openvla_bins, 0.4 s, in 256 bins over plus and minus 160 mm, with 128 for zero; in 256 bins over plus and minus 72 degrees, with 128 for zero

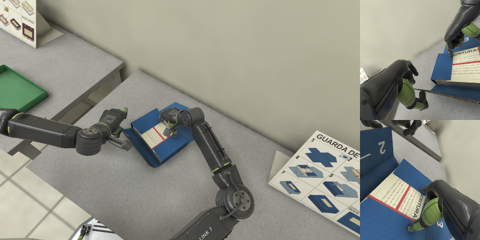R -60 33 821, -13 54 83, -66 -68 33, 65, tips 15 -9 123, 15 97 126, 6 44 74, -10 40 66, -22 39 60. L -235 20 729, -7 26 96, -25 93 -27, 28, tips 16 -17 107, 16 -77 108, 6 -44 75, -10 -40 66, -21 -39 60. Base. Camera 751, 14 -54 -83

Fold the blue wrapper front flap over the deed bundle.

130 128 126 128 128 128 123 128 128 128 129 129 128 128 128 128 128 128 128 128 128 128 161 99 146 121 133 123 73 128 128 128 128 128 128 128 128 128 128 128 128 128 128 128 128 128 128
